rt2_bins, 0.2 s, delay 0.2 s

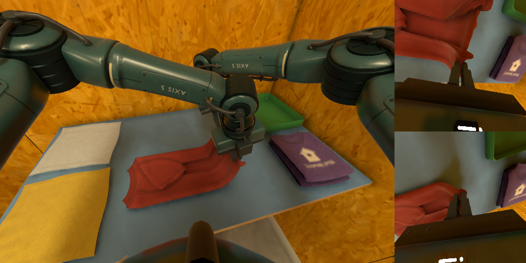R 535 -69 917, -8 -26 -96, 24 -94 23, 6. L 398 -100 917, 20 -17 -96, 25 -94 22, 6. Base. Camera 114 2 1246, 76 2 -65, 2 -100 0

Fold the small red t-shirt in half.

0 127 132 129 125 127 128 245 127 132 129 126 127 128 243 128 128 128
